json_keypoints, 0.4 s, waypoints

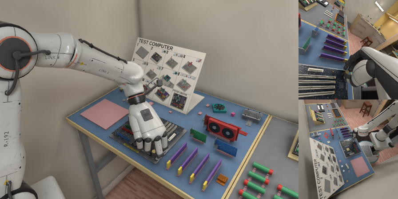R 518 8 49, 0 1 -100, -18 -98 -1, 14, tips 17 49 176, 34 82 177, 10 86 178, -14 60 81, -31 58 74. Base. Camera 165 -453 667, 49 67 -56, 79 -61 -4
{"arm": {"points": [517.9, 7.0, 168.5, 520.6, 25.2, 48.7, 514.5, -8.3, 48.3], "thumb": [17.3, 48.6, 175.8], "index": [34.2, 82.0, 177.0], "middle": [9.6, 85.9, 177.6], "ring": [-13.9, 59.7, 81.4], "little": [-31.4, 58.3, 73.8]}, "base": [0.0, 0.0, 0.000]}

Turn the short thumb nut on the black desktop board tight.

{"arm": {"points": [516.4, 7.7, 168.4, 515.7, 25.1, 48.5, 517.6, -8.5, 48.3], "thumb": [17.6, 48.9, 175.7], "index": [34.2, 81.0, 176.5], "middle": [9.6, 86.0, 177.6], "ring": [-13.9, 59.6, 82.6], "little": [-30.4, 58.2, 75.0]}}
